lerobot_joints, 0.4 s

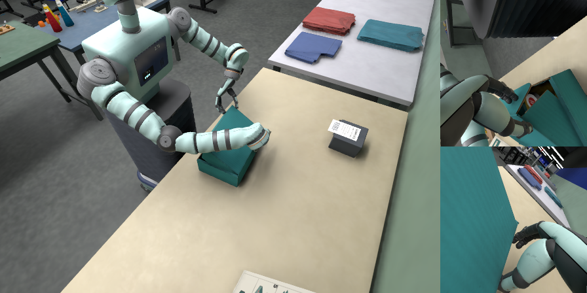R joints 67 16 -27 52 100 -91 -28, 599 -13 845, -4 7 -100, 13 99 7, 62, tips 12 2 104, 18 77 105, 4 77 105. L joints 48 31 -26 118 108 -108 -56, 439 33 940, 58 -36 -73, 74 62 29, 44, tips 13 -14 106, 17 -67 106, 3 -73 105. Torso joints 217. Base. Camera 749 -586 1579, -32 52 -79, 88 47 -4
{"right_j1.pos": 66.6, "right_j2.pos": 15.8, "right_j3.pos": -27.2, "right_j4.pos": 52.2, "right_j5.pos": 99.9, "right_j6.pos": -90.6, "right_j7.pos": -28.0, "right_grip.pos": 77, "right_thumb_x.pos": 12.1, "right_thumb_y.pos": 2.0, "right_thumb_z.pos": 104.5, "right_index_x.pos": 17.7, "right_index_y.pos": 76.9, "right_index_z.pos": 105.4, "right_middle_x.pos": 3.5, "right_middle_y.pos": 76.6, "right_middle_z.pos": 105.1, "left_j1.pos": 48.0, "left_j2.pos": 30.6, "left_j3.pos": -26.1, "left_j4.pos": 118.4, "left_j5.pos": 108.2, "left_j6.pos": -108.3, "left_j7.pos": -55.5, "left_grip.pos": 54, "left_thumb_x.pos": 12.9, "left_thumb_y.pos": -14.0, "left_thumb_z.pos": 105.6, "left_index_x.pos": 17.3, "left_index_y.pos": -67.4, "left_index_z.pos": 106.1, "left_middle_x.pos": 3.4, "left_middle_y.pos": -72.9, "left_middle_z.pos": 105.3, "t1.pos": 217.3, "forward.pos": 0.0, "left.pos": 0.0, "turn_left.pos": 0.0}

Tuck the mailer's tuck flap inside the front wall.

{"right_j1.pos": 66.7, "right_j2.pos": 15.8, "right_j3.pos": -27.2, "right_j4.pos": 52.1, "right_j5.pos": 99.9, "right_j6.pos": -90.6, "right_j7.pos": -28.0, "right_grip.pos": 77, "right_thumb_x.pos": 12.8, "right_thumb_y.pos": 2.2, "right_thumb_z.pos": 104.5, "right_index_x.pos": 17.8, "right_index_y.pos": 76.7, "right_index_z.pos": 105.4, "right_middle_x.pos": 3.5, "right_middle_y.pos": 76.7, "right_middle_z.pos": 105.5, "left_j1.pos": 43.3, "left_j2.pos": 26.2, "left_j3.pos": -29.1, "left_j4.pos": 125.3, "left_j5.pos": 86.8, "left_j6.pos": -108.2, "left_j7.pos": -48.6, "left_grip.pos": 16, "left_thumb_x.pos": 13.6, "left_thumb_y.pos": -25.3, "left_thumb_z.pos": 102.8, "left_index_x.pos": 17.5, "left_index_y.pos": -54.6, "left_index_z.pos": 104.5, "left_middle_x.pos": 3.5, "left_middle_y.pos": -59.7, "left_middle_z.pos": 104.6, "t1.pos": 217.1, "forward.pos": 0.0, "left.pos": -0.1, "turn_left.pos": 0.0}
